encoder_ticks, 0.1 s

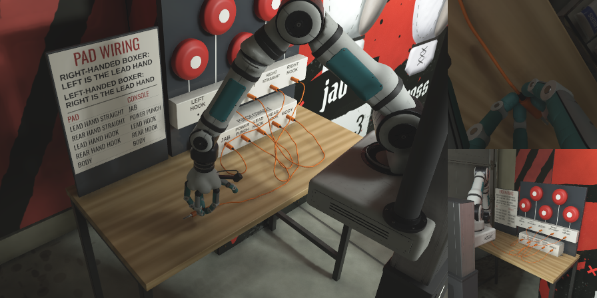R joints -32 42 111 4 26 -51, 474 268 53, 0 4 -100, 19 98 4, 88, tips 0 -119 127, 12 -4 147, 12 13 146, -14 13 146, -12 -4 146. Torso joints 761. Base. Camera -245 955 942, 56 -61 -56, -73 -68 1
1686,2522,3309,2099,2346,1465,88,0,-119,127,12,-4,147,12,13,146,-14,13,146,-12,-4,146,761,0,0,2048

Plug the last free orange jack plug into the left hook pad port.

1698,2506,3320,2103,2339,1483,72,0,-119,127,12,-4,147,-2,12,141,1,11,141,-12,-4,146,761,0,0,2048
